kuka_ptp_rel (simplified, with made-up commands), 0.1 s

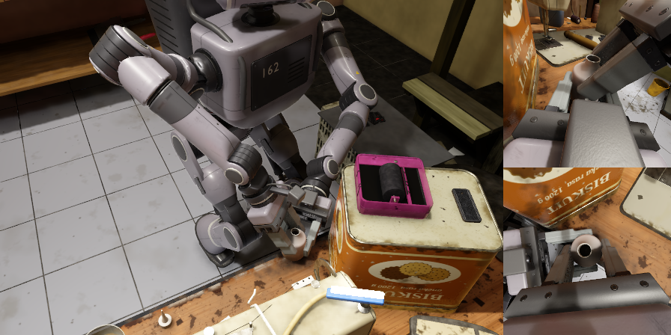R joints -27 140 8 111 -49 22 -3, 496 -309 822, 48 23 -85, 43 -90 -1, 46. L joints 65 -17 -82 57 -161 11 -137, 499 -307 802, 42 -89 -15, -90 -43 0, 47. Torso joints 184. Camera 816 -703 1530, -53 47 -71, 67 75 -1

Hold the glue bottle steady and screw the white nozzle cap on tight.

R: GRIP(68.3)
L: GRIP(40.3)
